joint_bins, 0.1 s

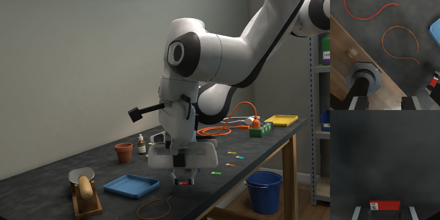R joints 28 27 7 111 13 40 95, 569 14 27, -7 19 -98, -94 -33 0, 30. L joints 22 -8 5 136 -15 47 -100, 513 151 172, 18 13 -97, 68 -73 3, 35. Camera 152 728 361, 53 -83 -15, -85 -52 -9

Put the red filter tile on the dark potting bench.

128 129 128 128 128 127 128 85 128 128 128 128 128 128 128 112
